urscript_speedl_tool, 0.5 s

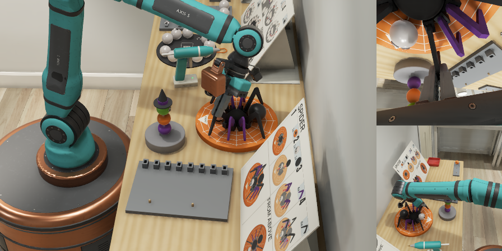R 56 1144 1395, -40 85 -35, 66 0 -75, 5. Camera 2042, -2 65 76, 100 3 0

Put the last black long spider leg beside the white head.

speedl(in_tool([0.008, 0.000, 0.012, 0.00, 0.00, 0.00]), a=5)
rq_move(255)
